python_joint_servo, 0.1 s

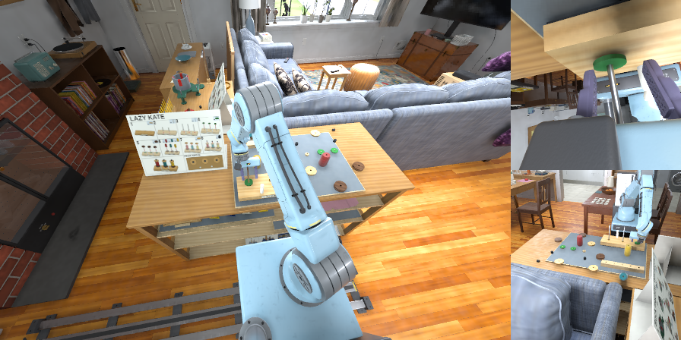R joints -18 48 -4 99 -10 77 -13, 475 141 75, -53 -1 -85, -2 -100 3, 50. Torso joints 536. Base. Head -10 52. Camera 14 172 716, 61 -11 -79, -17 -98 0
arm.servo_j([-0.321, 0.845, -0.076, 1.722, -0.176, 1.343, -0.230])
arm.gripper.move(0.050)
torso.move(0.536)
base.move(0.000, 0.000, 0.000)
head.move(-0.176, 0.906)

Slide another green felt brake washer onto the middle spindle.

arm.servo_j([-0.270, 0.830, -0.089, 1.682, -0.248, 1.417, -0.304])
arm.gripper.move(0.055)
